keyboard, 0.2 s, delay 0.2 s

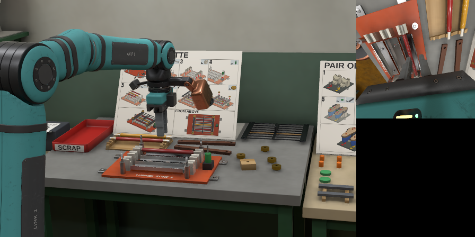R -69 508 1612, 0 100 0, 28 0 96, 20. Camera 598, -1 28 96, 100 4 0

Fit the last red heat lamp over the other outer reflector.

> a25 f12 w42 z3
